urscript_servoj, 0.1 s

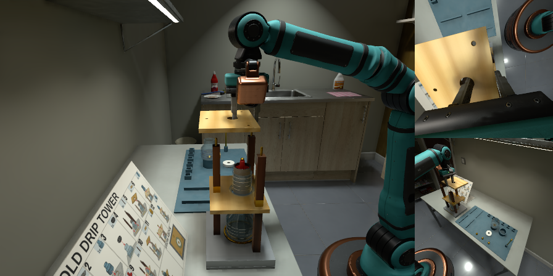R joints -22 4 72 -1 104 -81, 628 222 378, 0 -1 -100, -98 -21 1, 48. Camera 586 912 562, 20 -92 -33, -98 -21 -2
servoj([-0.3779, 0.0688, 1.2603, -0.0123, 1.8173, -1.4106])
rq_move(143)

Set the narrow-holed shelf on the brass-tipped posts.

servoj([-0.4561, 0.0425, 1.3057, -0.0060, 1.7973, -1.3306])
rq_move(189)
